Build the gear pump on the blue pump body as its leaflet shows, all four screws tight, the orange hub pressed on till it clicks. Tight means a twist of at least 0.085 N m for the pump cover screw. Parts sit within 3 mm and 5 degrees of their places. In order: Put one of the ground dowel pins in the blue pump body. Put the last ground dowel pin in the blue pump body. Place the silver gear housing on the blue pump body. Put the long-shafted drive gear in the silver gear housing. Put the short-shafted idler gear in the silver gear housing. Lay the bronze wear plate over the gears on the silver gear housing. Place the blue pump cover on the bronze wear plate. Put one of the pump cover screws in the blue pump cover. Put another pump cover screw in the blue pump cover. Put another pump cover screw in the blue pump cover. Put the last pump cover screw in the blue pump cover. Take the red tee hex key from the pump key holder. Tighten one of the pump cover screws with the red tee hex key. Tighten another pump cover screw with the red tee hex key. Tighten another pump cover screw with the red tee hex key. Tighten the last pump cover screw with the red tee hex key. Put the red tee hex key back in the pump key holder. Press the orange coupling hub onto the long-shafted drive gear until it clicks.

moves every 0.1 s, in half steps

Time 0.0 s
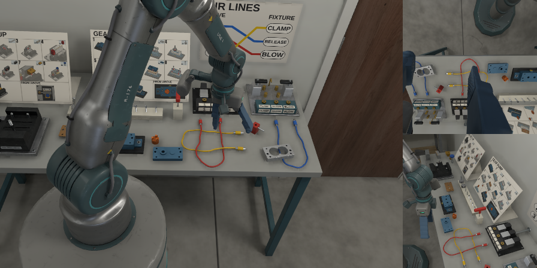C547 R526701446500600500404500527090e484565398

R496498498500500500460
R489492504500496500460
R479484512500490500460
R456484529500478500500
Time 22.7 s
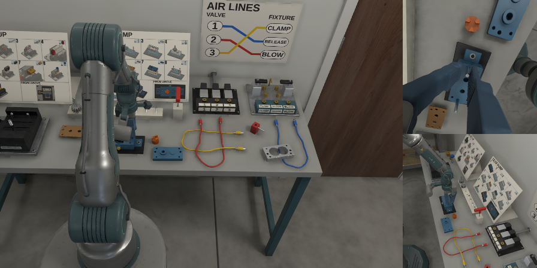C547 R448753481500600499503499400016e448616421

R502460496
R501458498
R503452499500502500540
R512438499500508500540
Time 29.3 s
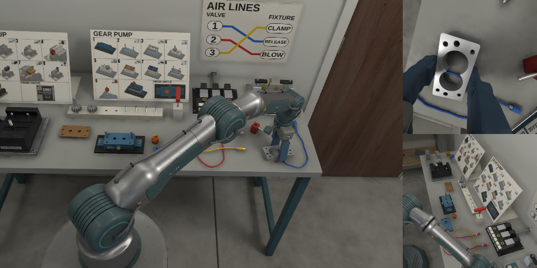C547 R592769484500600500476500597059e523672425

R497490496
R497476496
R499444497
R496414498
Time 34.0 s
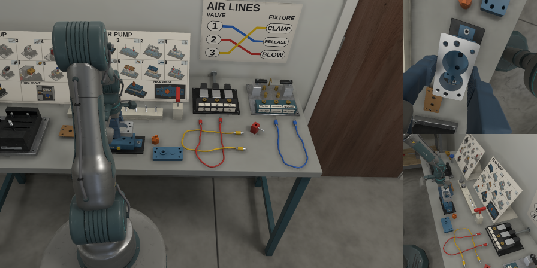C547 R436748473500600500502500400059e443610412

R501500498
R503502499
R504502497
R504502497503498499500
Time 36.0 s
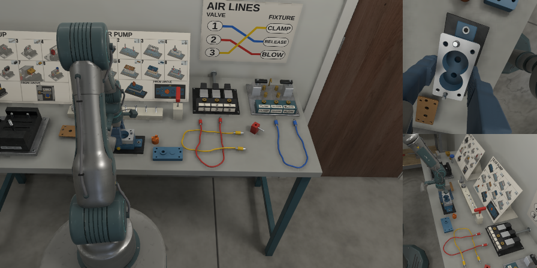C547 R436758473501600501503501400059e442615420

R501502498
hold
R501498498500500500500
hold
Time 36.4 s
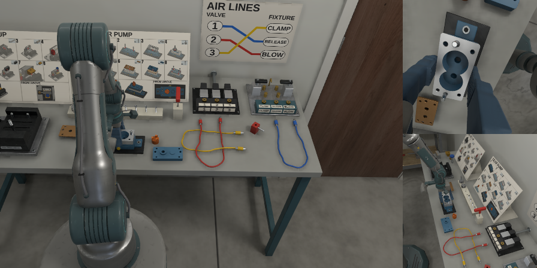C547 R436759473500600501503501400059e442615420

R501498498500500500514
R502498496500500500507
R500498496
hold
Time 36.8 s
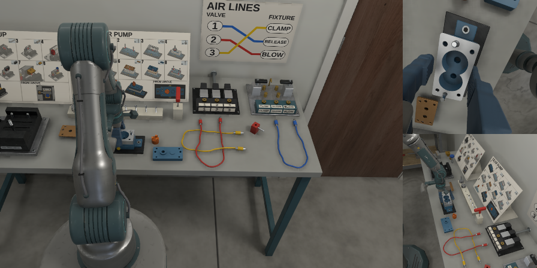C547 R436759473500600500503500400066e442615420

hold
hold
R502490496
R502482496
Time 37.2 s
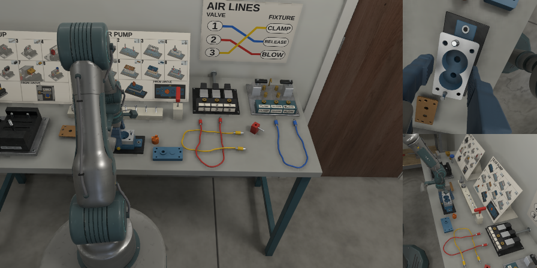C547 R436758473500600500503500400066e442615420

R502474496
R502468496
R501462498
R500456500500500500460
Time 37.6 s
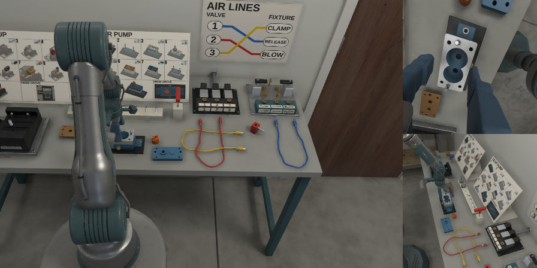C547 R436752473500600501503501400066e442612415

R493442505500500500460
R481432515500500500460
R460444536500500500471
R438466556
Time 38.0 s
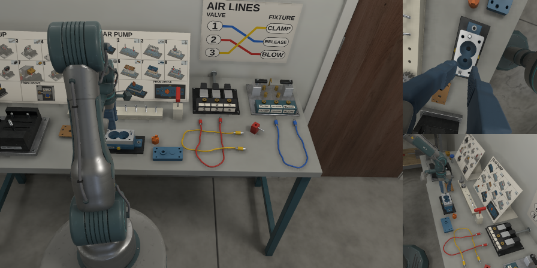C547 R430739479500600501503501400023e441609410

R426488568
R423496569
R422498566
R423496564
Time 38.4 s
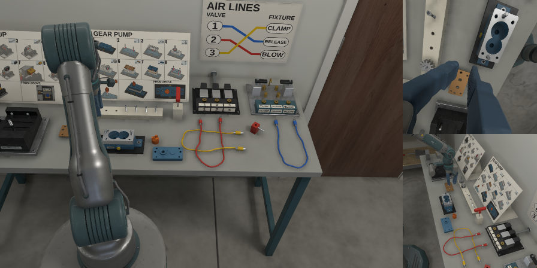C547 R415739492501600500503500400023e434616419

R424498567
R424498567
R424498567
R424498567
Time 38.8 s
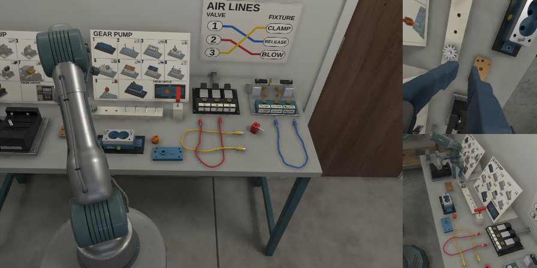C547 R399739507501600500503500400023e425626429

R427500566
R432504560
R455514540
R478522518501500503500
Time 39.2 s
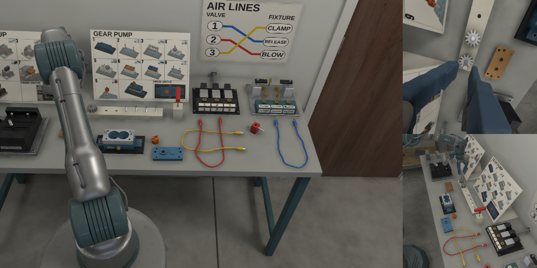C547 R384741520501600499503499400023e417640437

R496516504
R501504498
hold
hold
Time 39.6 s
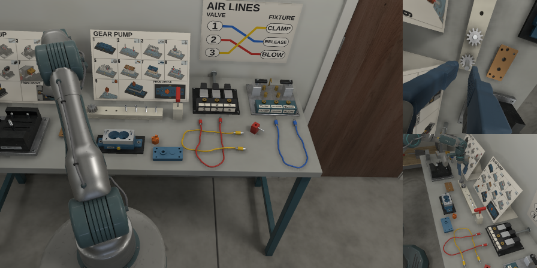C547 R384743520500600500503500400023e417641438

hold
hold
R504510497
R504524496
R504536496
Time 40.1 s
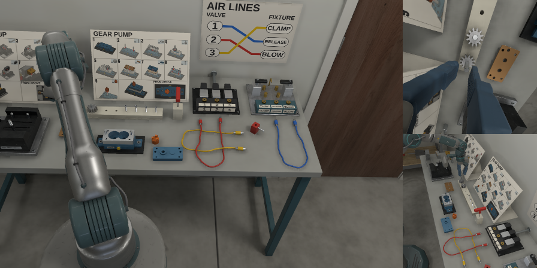C547 R384746520500600500503500400023e417642439

R501534498
R500528500
R500520500
R502508501
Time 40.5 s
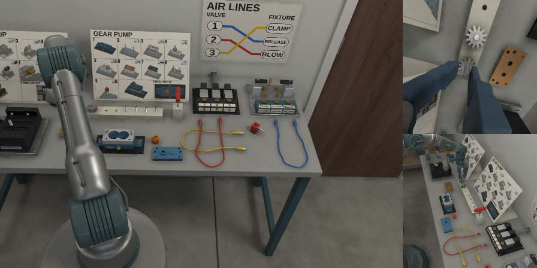C547 R384753520500600500503500400023e416646441

hold
hold
R502498496500500500477
hold
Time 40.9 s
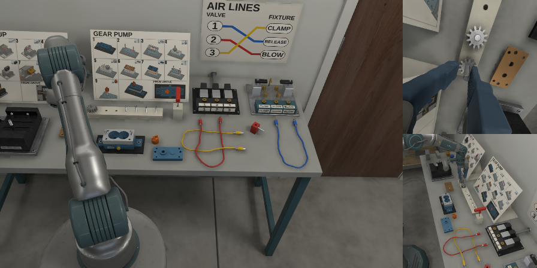C547 R384753521500600500503500400023e416646441

hold
R501496498
hold
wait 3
R500494496
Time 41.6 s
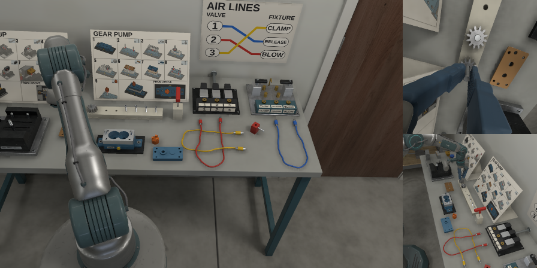C547 R384753521500600500503500400011e416646441

hold
hold
hold
R502490496
R502484496
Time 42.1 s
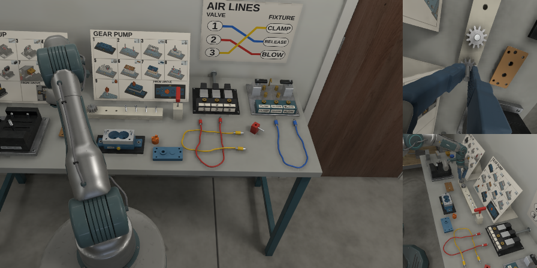C547 R384753520500600500503500400011e416646441

R502478496
R502472496
R501464498
R504452497
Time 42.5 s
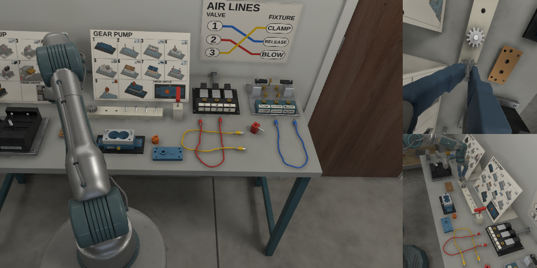C547 R384747520500600500503500400011e417643440

R513436488
R526426475
R552440454
R575466435
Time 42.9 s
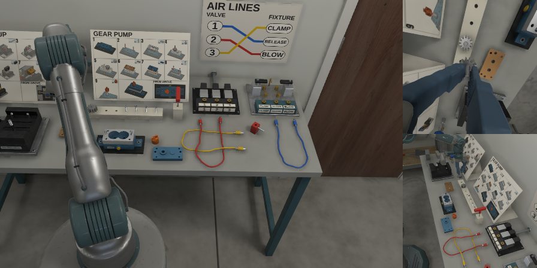C547 R392735514500600500503500400011e421633433

R587484425
R586492422
R586496422
R588496423
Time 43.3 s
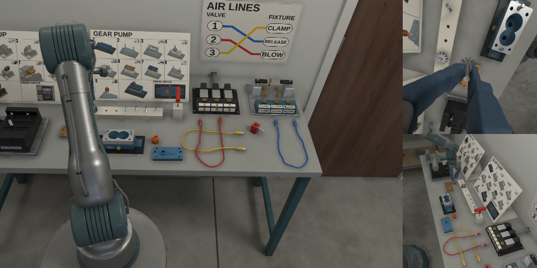C547 R410734498499600500503500400011e431619422

R588496423
R587498425
R580508430
R566520439
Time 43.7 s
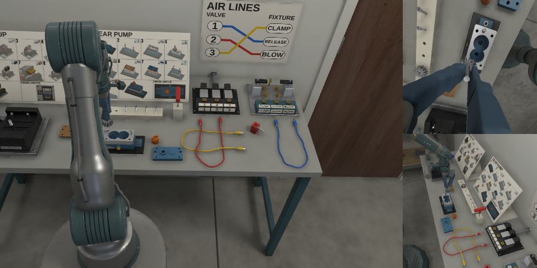C547 R427735483499600500503500400011e439610411

R542532461
R521536481
R505524494
hold
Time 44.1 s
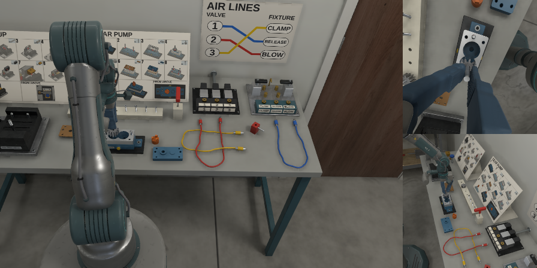C547 R431742479500600500503500400011e441610412

hold
hold
hold
R501500498
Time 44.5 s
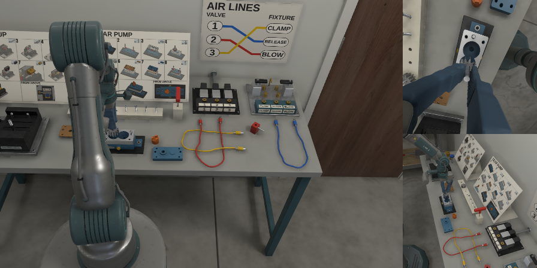C547 R431742479500600500503500400011e441610412

R501502498
R501502498
R501502498
R499504497
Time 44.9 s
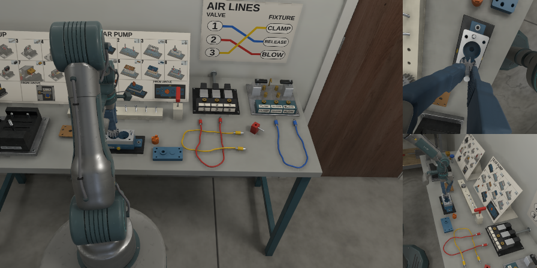C547 R431743479500600500503500400011e441611413

R500506496
R502508496
R503508499
R501508498
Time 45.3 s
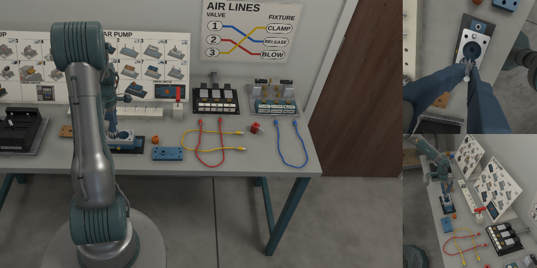C547 R431745479500600500503500400011e441612415

R502508496
R502506496
R501506498
R501508498
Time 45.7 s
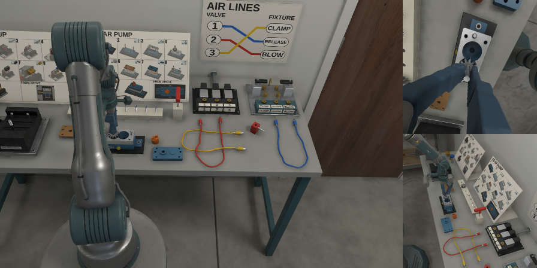C547 R431748479500600500503500400011e440613416

R501508498
hold
R502498496501500503500
hold
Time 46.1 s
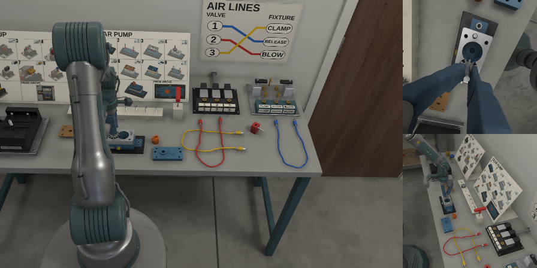C547 R431749479499600500503500400011e440613417

hold
R499496497500500500514
R500496496500500500509
hold
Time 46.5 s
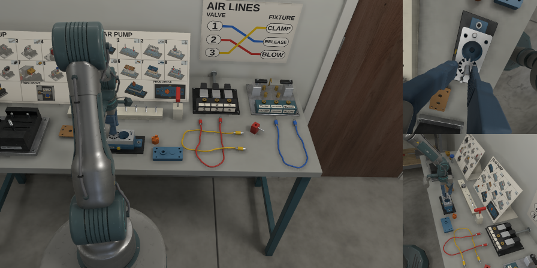C547 R431749479499600500503500400020e440613417

hold
hold
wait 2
R502488496
R502476496
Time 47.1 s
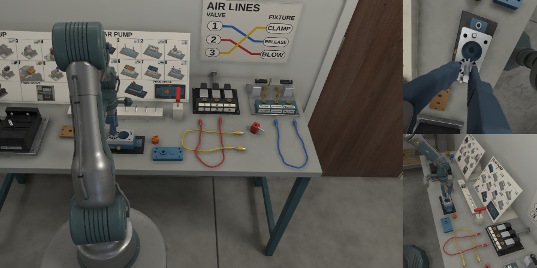C547 R431749479499600500503500400020e441613416

R502464496
R502456496
R501454498
R496456503500502500530
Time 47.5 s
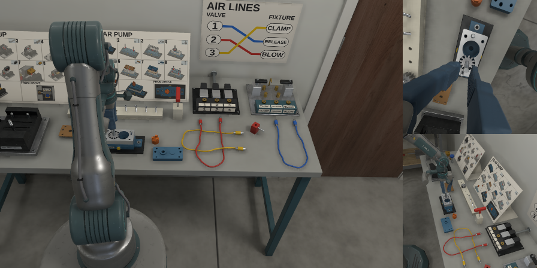C547 R431740479499600500503500400020e441609411

R479470525498506499500
R457482550496510498500
R441494569496514500500
R432498578496516500500
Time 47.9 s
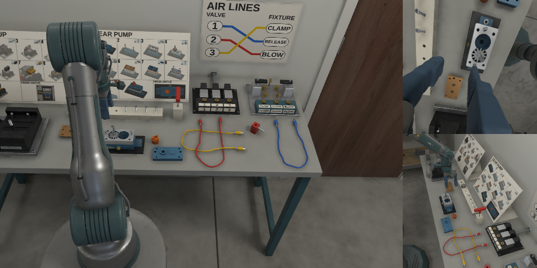C547 R425736486500600498497498400050e438613416

R428498580496516500500
R430500581497516501500
R434506579497516501500
R436516573497514501500
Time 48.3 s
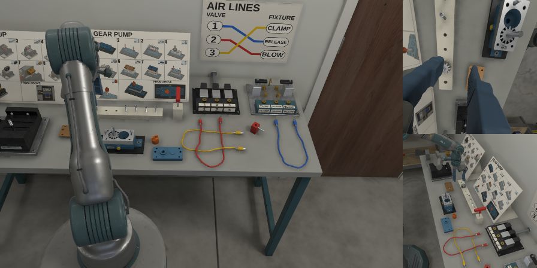C547 R408737506500600494483494402050e430626430

R447540561499512502500
R462562544501508503500
R479562523501504503500
R492546507
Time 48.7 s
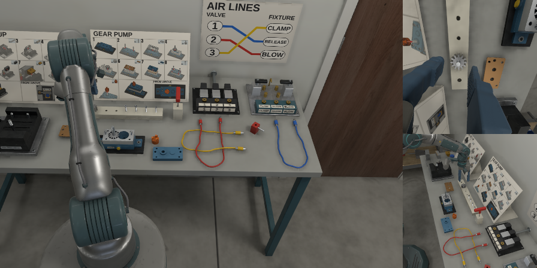C547 R399747516499600492477492403050e424640440

R501522498
hold
hold
hold
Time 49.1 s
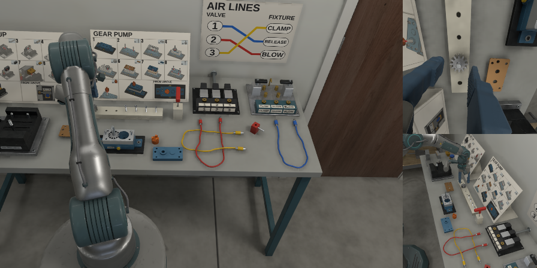C547 R399751517498600492477492403050e424641441

hold
hold
R502510496500502500500
R502522496
R504532497
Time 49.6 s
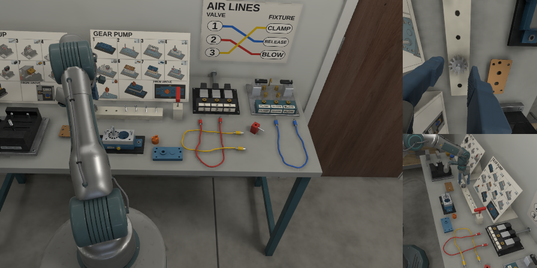C547 R399755517498600492476492403050e424643442

R503532499
R503528499
R502518501
R502506501
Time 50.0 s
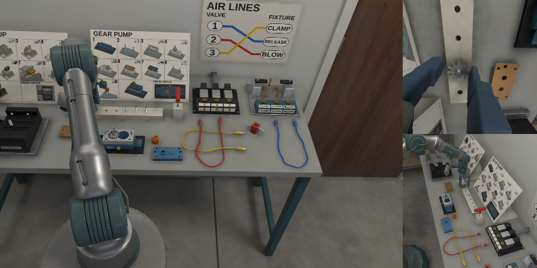C547 R399760517498600492476492403050e424646444

hold
hold
R502496496500500500460
R502496496500500500460
R501496498500500500460
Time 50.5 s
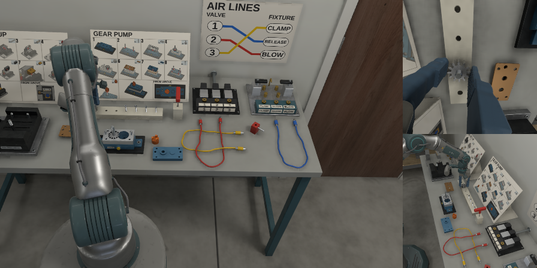C547 R399760517498600492476492403041e424646444

R501498498500500500490
R501498498500500500490
R502498496502500501490
hold
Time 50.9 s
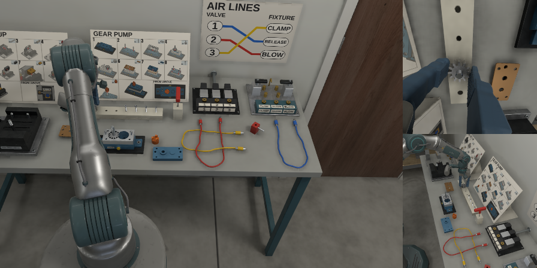C547 R399760517498600492476492403040e424646444

hold
hold
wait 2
R501492498
R501486498
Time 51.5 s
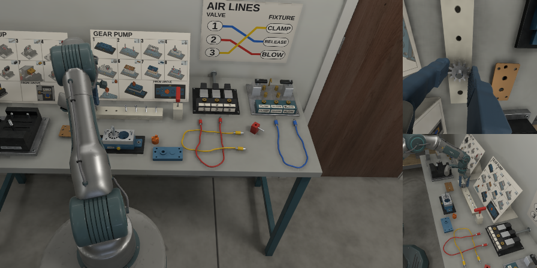C547 R399760517498600492476492403040e424646444

R501478498500500500500
R501472498
R501464498
R502454496
